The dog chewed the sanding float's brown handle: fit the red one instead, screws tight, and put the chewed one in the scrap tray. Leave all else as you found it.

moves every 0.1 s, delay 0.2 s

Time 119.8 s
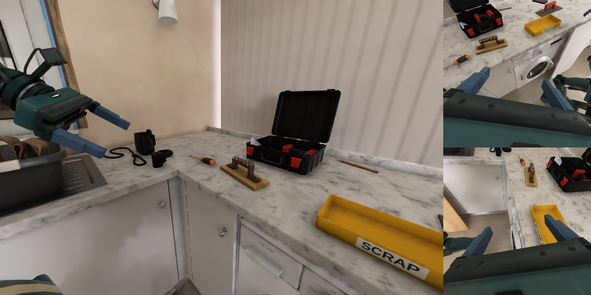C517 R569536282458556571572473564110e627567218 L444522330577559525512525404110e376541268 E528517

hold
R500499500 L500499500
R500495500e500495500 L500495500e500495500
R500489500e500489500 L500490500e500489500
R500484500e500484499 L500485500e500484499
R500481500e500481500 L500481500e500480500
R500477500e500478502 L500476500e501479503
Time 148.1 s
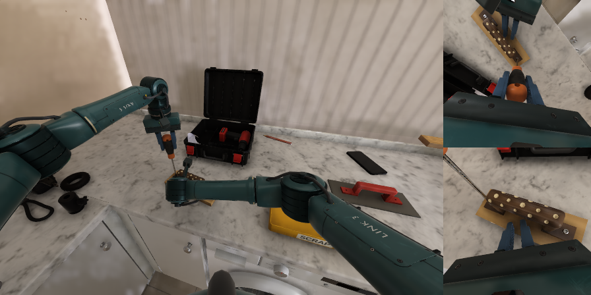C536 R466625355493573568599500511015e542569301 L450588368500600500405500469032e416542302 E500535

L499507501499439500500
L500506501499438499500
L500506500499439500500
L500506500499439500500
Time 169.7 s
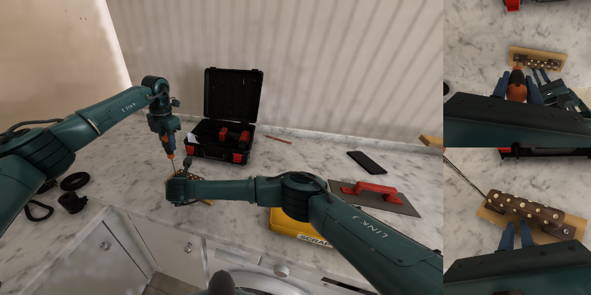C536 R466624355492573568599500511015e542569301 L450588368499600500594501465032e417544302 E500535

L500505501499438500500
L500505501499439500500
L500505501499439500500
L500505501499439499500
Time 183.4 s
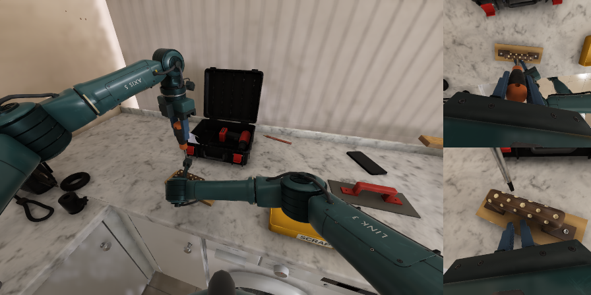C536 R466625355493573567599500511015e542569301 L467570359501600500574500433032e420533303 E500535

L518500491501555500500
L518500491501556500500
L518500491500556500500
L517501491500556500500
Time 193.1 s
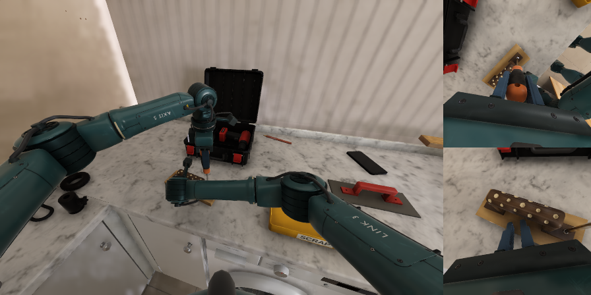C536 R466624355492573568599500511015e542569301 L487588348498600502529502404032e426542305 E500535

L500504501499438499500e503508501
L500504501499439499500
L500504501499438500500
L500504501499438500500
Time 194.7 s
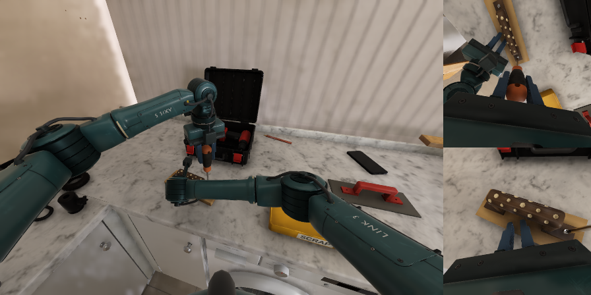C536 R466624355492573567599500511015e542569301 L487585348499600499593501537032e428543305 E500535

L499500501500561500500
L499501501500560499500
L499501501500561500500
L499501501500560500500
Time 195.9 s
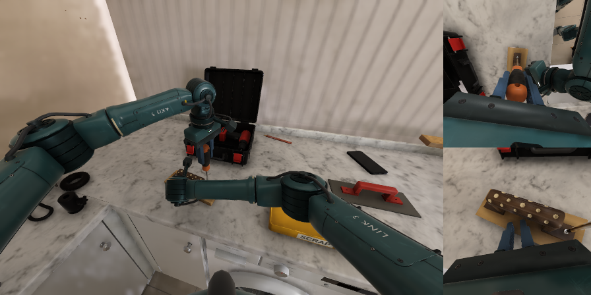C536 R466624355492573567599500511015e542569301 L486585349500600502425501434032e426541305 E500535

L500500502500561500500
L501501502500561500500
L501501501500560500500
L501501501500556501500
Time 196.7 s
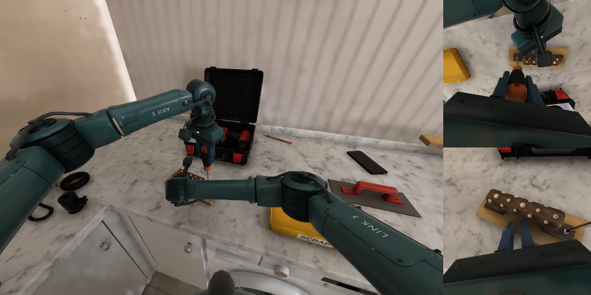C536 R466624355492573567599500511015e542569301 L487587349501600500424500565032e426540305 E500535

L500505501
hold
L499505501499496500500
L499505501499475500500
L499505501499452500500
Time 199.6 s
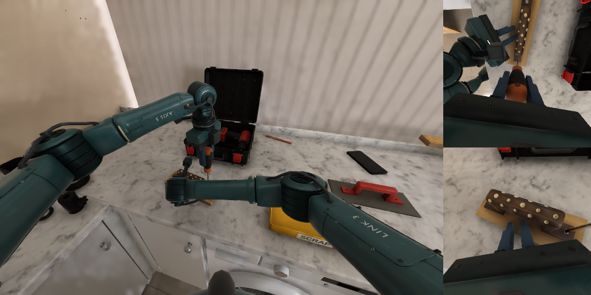C536 R466624355492573568599500511015e542569301 L487587348500600499550500587032e428546305 E500535

L499499500500558500500
L499500500500560500500
L499500501500561500500
L499500501500561500500
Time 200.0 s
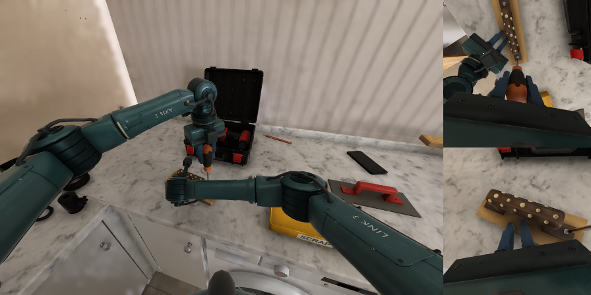C536 R466624355492573567599500511015e542569301 L487585348500600499588501547032e428544305 E500535

L499501501500560500500
L499501501500560500500
L499500501500560499500
L499500501500560499500
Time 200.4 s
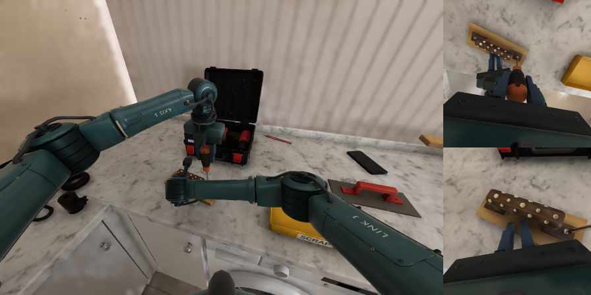C536 R466624355492573567599500511015e542569301 L487585348498600500587501451032e427542305 E500535

L498501501500560500500
L499501502500560500500
L499500502500561500500
L499500502500561500500
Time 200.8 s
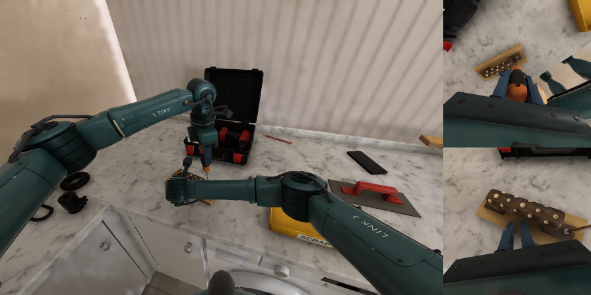C536 R466624355492573567599500511015e542569301 L486585348499600501516501401032e426542305 E500535

L500500502500560500500
L500500502500560500500
L501500501500561500500
L500501501500561500500
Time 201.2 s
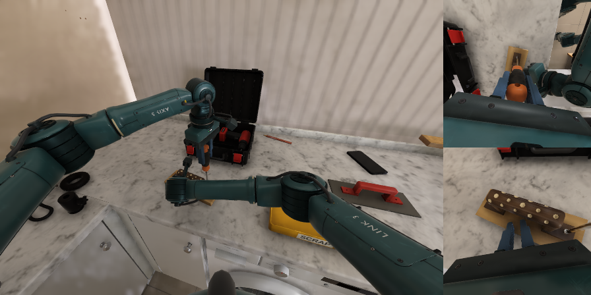C536 R466624355492573567599500511015e542569301 L486585348500600501442501418032e426541305 E500535

L501501501500560500500
L501500502500560500500
L501500501500561500500
L500501501500557500500
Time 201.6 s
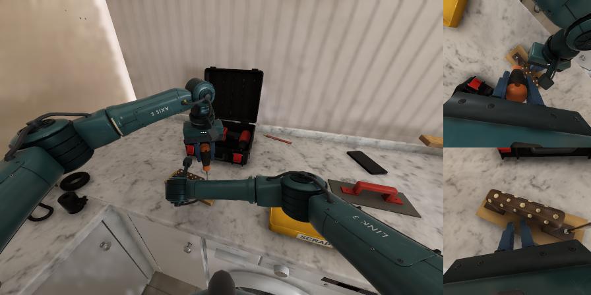C536 R466624355492573567599500511015e542569301 L486585349501600501400501495032e426541305 E500535

L500507501500535500500
L500511501500513500500
L500509501
hold
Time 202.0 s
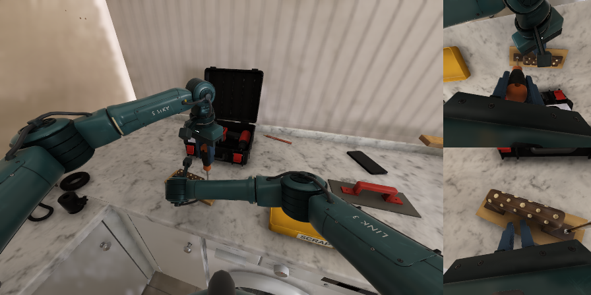C536 R466624355492573567599500511015e542569301 L487586349501600500423501564032e426541305 E500535

hold
L499504501500475500500
L499504501500450500500
L498503501499440500500
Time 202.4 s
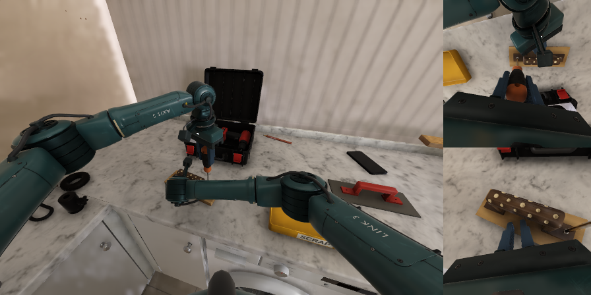C536 R466624355492573568599500511015e542569301 L487587349501600501425500566032e426541305 E500535

L498503500499439500500
L498503500500438500500
L499503499500438500500
L499503500499439500500
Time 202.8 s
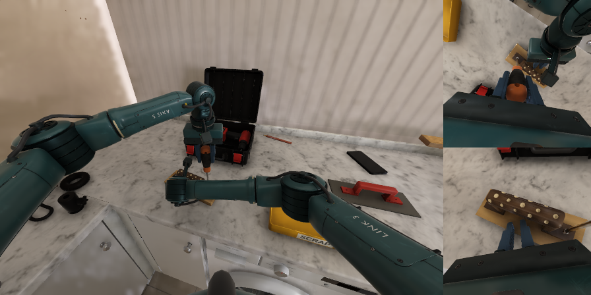C536 R466624355492573568599500511015e542569301 L487588349501600501400501493032e426542305 E500535

L500503500499439500500e502506500
L500504499499438500500
L500504499499438500500
L500504500499439500500
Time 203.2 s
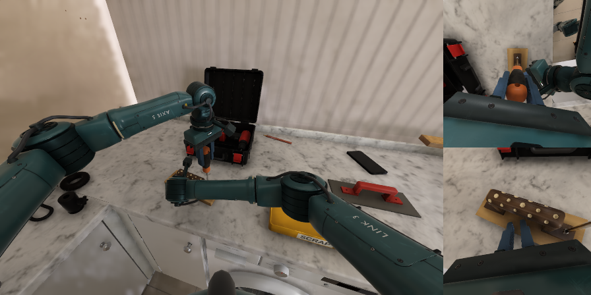C536 R466624355492573568599500511015e542569301 L487587349500600502444501417032e426542305 E500535

L500504500499439500500
L500504500499438500500
L500503500499438499500
L500504501499438499500
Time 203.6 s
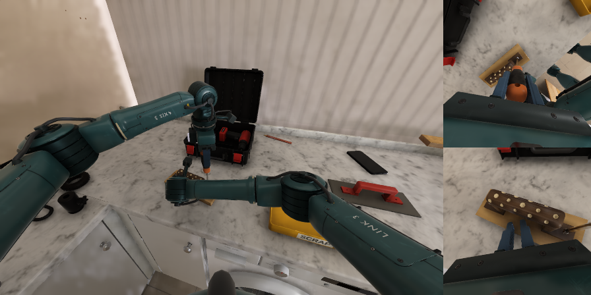C536 R466624355492573568599500511015e542569301 L487587348498600501540502408032e427543305 E500535

L500504501499439500500
L500504501499439500500
L500504501499439500500e502507500
L500504501499439500500e501509499
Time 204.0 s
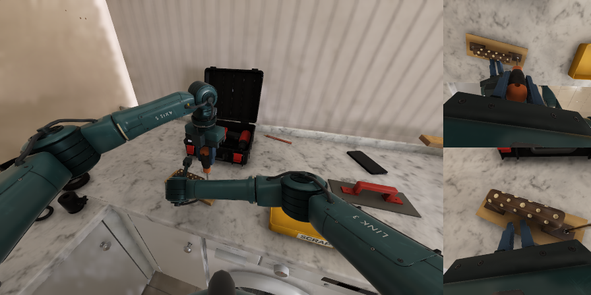C536 R466624355492573568599500511015e542569301 L487587348499600500597501474032e428544305 E500535

L500504501499438500500
L500504500499438500500
L500503500499442500500e498497500
L500498500499463500500
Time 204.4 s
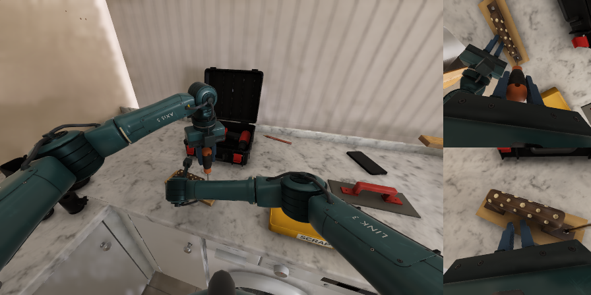C536 R466625355492573567599500511015e542569301 L487588349500600499587501549032e428547305 E500535

L500494500499490500500
L500493500499522500500
L500496500500547500500
L499499500500559500500
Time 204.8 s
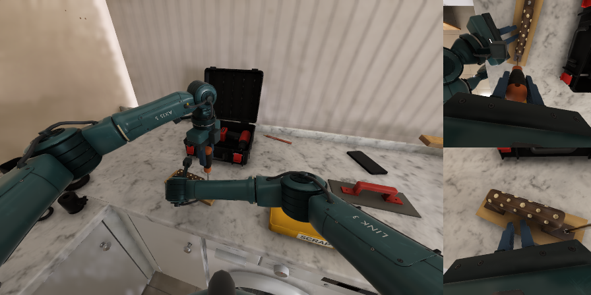C536 R466624355492573567599500511015e542569301 L487586348500600499550501587032e428545305 E500535

L499500500500560500500
L499500501500560500500
L499500501500561499500
L499500501500561499500
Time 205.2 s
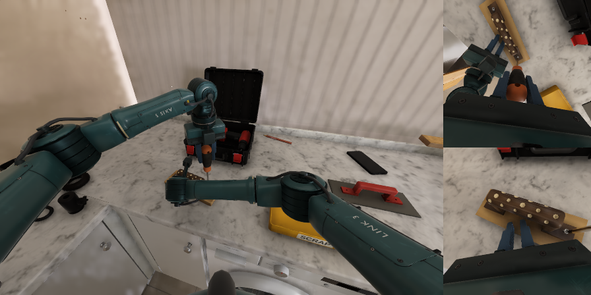C536 R466624355492573567599500511015e542569301 L487585348499600499599501516032e428543305 E500535

L499500501500561500500
L499501501500560500500
L499501501500560500500
L498500501500560500500
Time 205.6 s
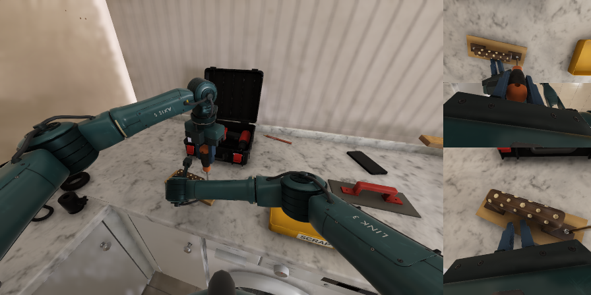C536 R466624355492573567599500511015e542569301 L487585348499600500581501441032e427542305 E500535

L499500502500559500500
L499501502500561500500
L499501502500561500500
L500500502500560500500
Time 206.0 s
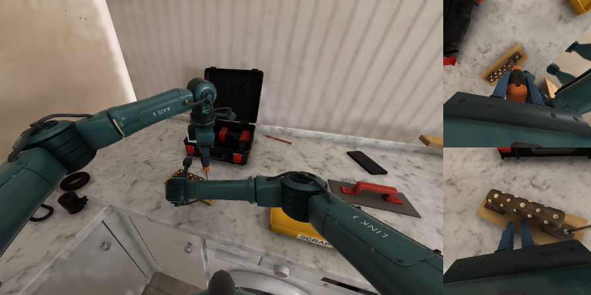C536 R466624355492573567599500511015e542569301 L486585348499600501506501400032e426541305 E500535

L500500502500560500500
L500500502500560500500
L500500502500561500500
L501500501500560500500
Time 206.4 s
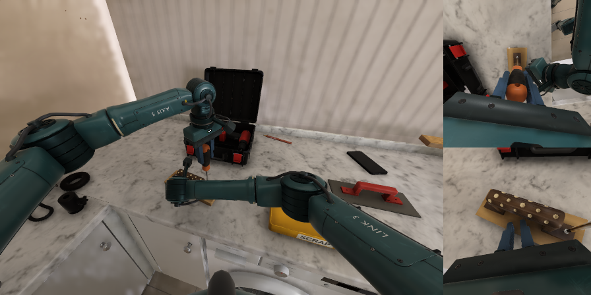C536 R466624355492573567599500511015e542569301 L486585349500600502418501443032e426541305 E500535

L501501501500560500500
L501501501500561500500
L501501501500556500500
L500506501500536500500
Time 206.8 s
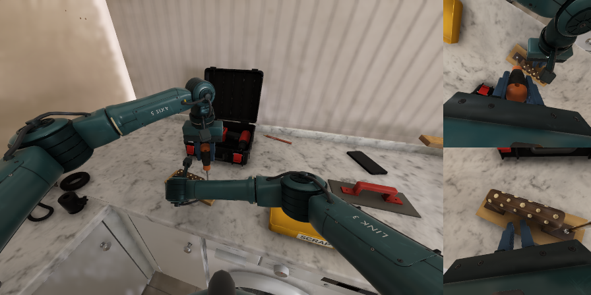C536 R466624355492573567599500511015e542569301 L487585349501600501402501517032e426540305 E500535

L500511501500513500500
L500509501
L500504500
hold
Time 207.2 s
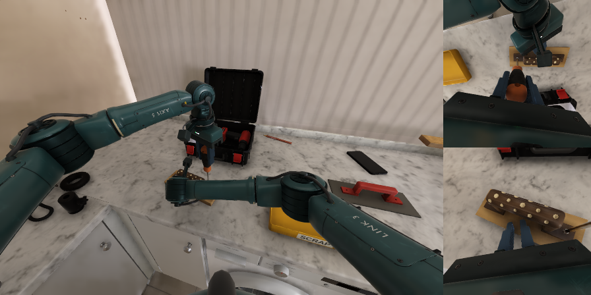C536 R466624355492573567599500511015e542569301 L487588349502600501425501566032e426541305 E500535

L500503501499500500500
hold
hold
L499504500500475500500
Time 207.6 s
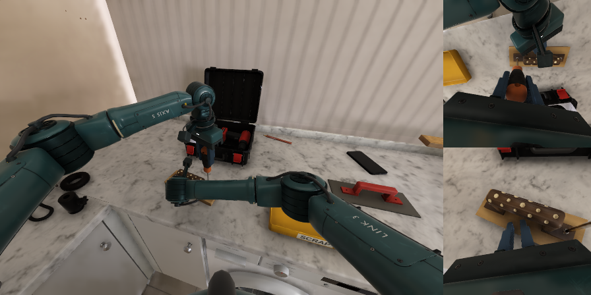C536 R466624355492573568599500511015e542569301 L487588349501600501425500566032e426541305 E500535

L499504500500450500500
L498504501499440500500
L498504501499438500500
L498504500499438500500
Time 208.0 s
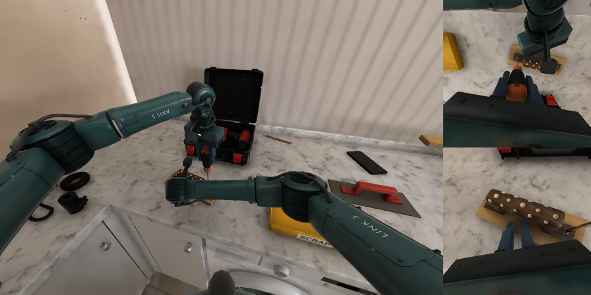C536 R466624355492573568599500511015e542569301 L487588349501600502407500536032e426541305 E500535

L499504499499438500500
L499504499499438500500
L500504499499438500500
L500504499499439500500
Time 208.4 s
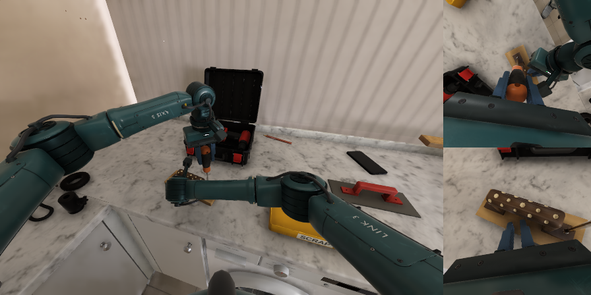C536 R466624355492573568599500511015e542569301 L487588349500600502413501450032e425542305 E500535

L500504500499439500500
L500504500498439500500
L500504500498439500500
L500504500499439500500
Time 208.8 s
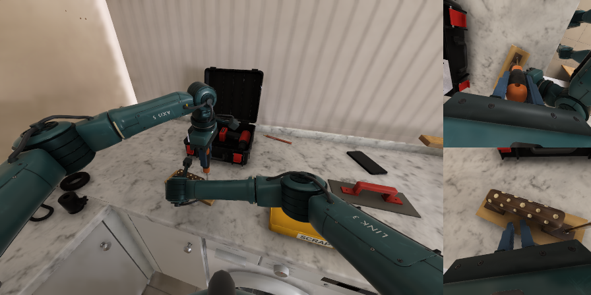C536 R466624355492573568599500511015e542569301 L487587348499600502485502401032e426542305 E500535

L500504500499438500500
L500504500499439499500e501509500
L500504500499438500500e502509500
L500504501499438500500e502506500
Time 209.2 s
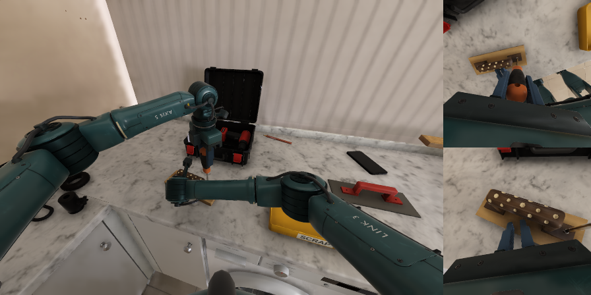C536 R466624355492573568599500511015e542569301 L487587348498600500568501426032e427543305 E500535

L500504501499439500500
L500504501499438500500
L500504500499438500500
L500504500499439500500
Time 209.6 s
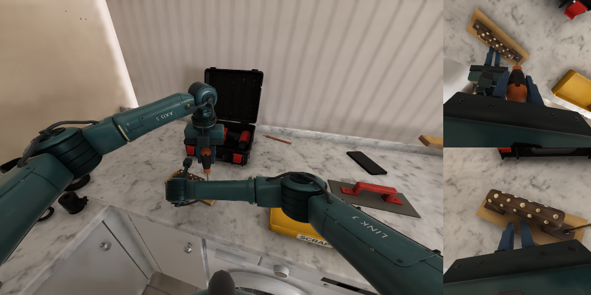C536 R466625355492573568599500511015e542569301 L487588348499600499598501519032e428546305 E500535

L500503500499443500500
L500499501499463500500
L500494500499489500500
L500493500499522500500
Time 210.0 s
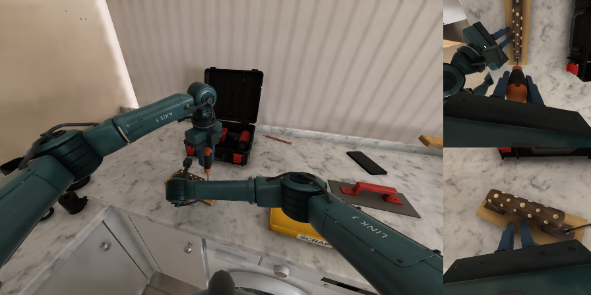C536 R466625355492573568599500511015e542569301 L487588348500600500559500581032e427546305 E500535

L500496500500547500500
L499499500500558500500
L499500500500561500500
L499500500500561500500
